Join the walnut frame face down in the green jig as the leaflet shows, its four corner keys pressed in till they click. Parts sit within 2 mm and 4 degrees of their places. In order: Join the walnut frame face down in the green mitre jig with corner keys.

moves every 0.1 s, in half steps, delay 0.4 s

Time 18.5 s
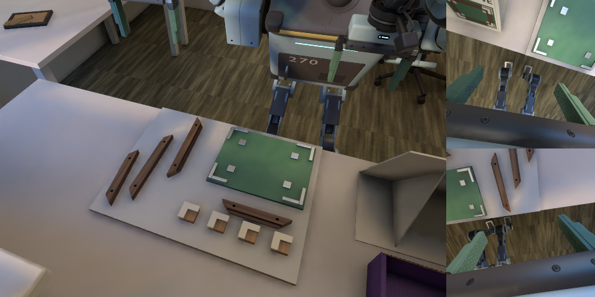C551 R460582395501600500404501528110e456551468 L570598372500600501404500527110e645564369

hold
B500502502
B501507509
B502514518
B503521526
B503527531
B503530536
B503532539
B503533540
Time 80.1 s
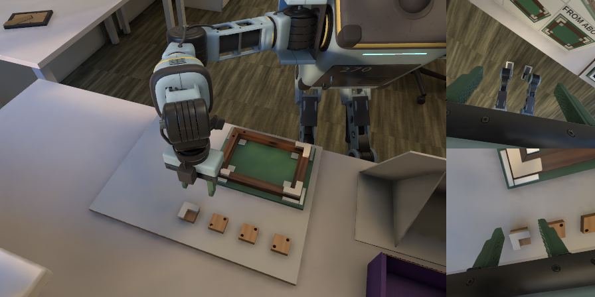C551 R483643333501600501594499466054e479599408 L631598364500600501400500500110e703564381

hold
R500522500498498501500
R502540499
R502530499500498500500
R502510499
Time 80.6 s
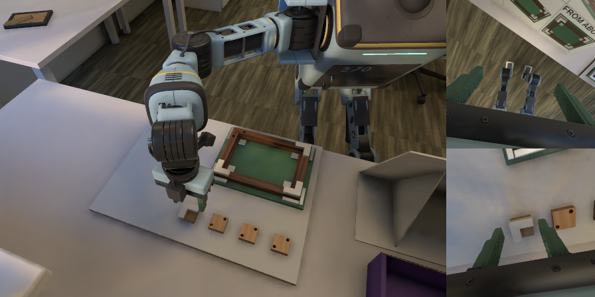C551 R481647330500600501594500466054e480600407 L631598364500600501400500500110e703564381

hold
hold
R500498500500500500460
R500498500500500500460
R500500500500500500460
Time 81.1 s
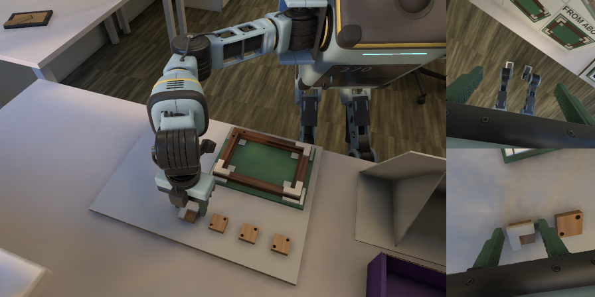C551 R481653330500600500594500467054e479602407 L631598364500600501400500500110e703564381

R500500500500500500460
R500498500
R500488500
R502476503
R511456517
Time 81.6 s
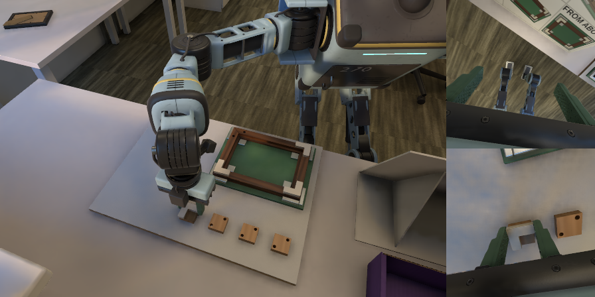C551 R481652330500600500594500467039e479602407 L631598364500600501400500500110e703564381

R521444539
R536458569
R551484596e465500578 Le501500502
R558498610
R562498612
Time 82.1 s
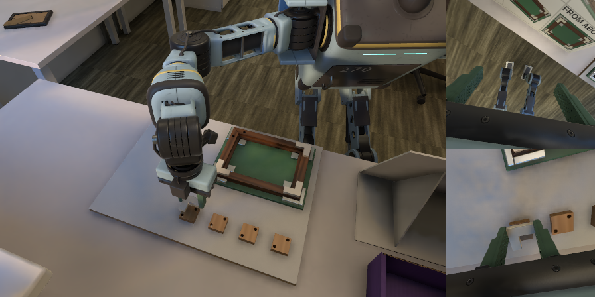C551 R483644334500600500594500467039e477600410 L631598364500600501400500500110e703564381

R563498614502500496500
R563500614
R561500613
R560500612
R549510588
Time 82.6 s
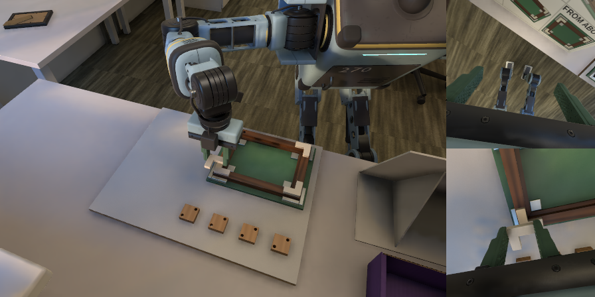C551 R499641363499600499594500467039e470603433 L631598364500600501400500500110e703564381

R534520559
R518516531
hold
hold
R500500500
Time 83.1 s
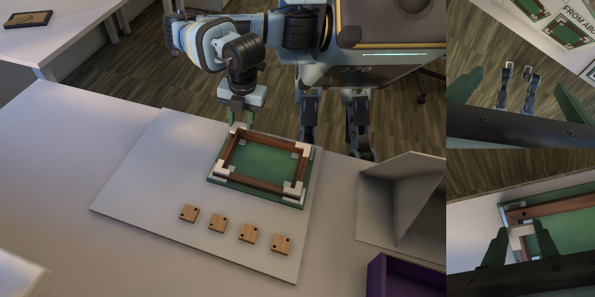C551 R512643388500600500594500467039e468607449 L631598364500600501400500500110e703564381

R500502500
R491508494
R484512487
R488512489
R495508496
R501506502
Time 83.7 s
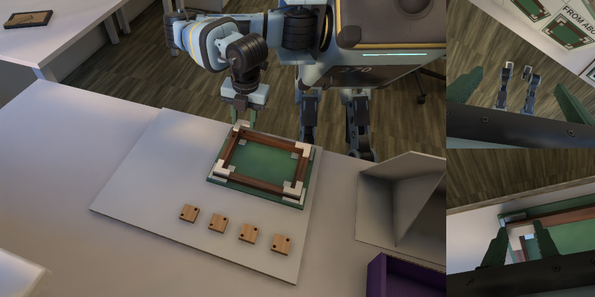C551 R513644389500600500594500467039e468607450 L631598364500600501400500500110e703564381

R502508503
R501512502
R500514500
R500512500
hold
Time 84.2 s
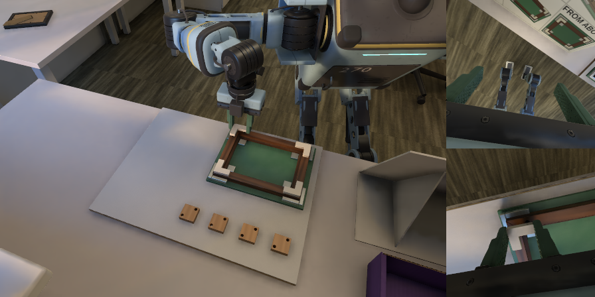C551 R511647388500600500594500467039e468607451 L631598364500600501400500500110e703564381

hold
R500514500
R500522500
R498524501
R497524499
